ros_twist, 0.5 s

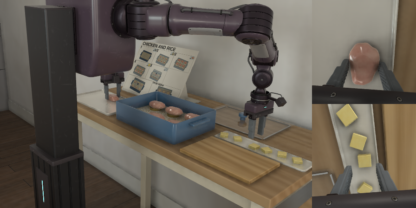R 471 -393 62, 0 0 -100, -100 8 0, 44. L 418 395 26, 0 0 -100, 99 -15 0, 55. Base. Camera -621 -1003 560, 66 68 -31, 73 -69 2

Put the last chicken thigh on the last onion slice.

right_twist: {linear: {x: 0.000, y: 0.000, z: 0.000}, angular: {x: 0.00, y: 0.00, z: 0.00}}
right_gripper: {position: 0.044}
left_twist: {linear: {x: -0.003, y: -0.011, z: 0.083}, angular: {x: 0.00, y: 0.00, z: -0.32}}
left_gripper: {position: 0.050}
cmd_vel: {linear: {x: 0.000, y: 0.000}, angular: {z: 0.000}}
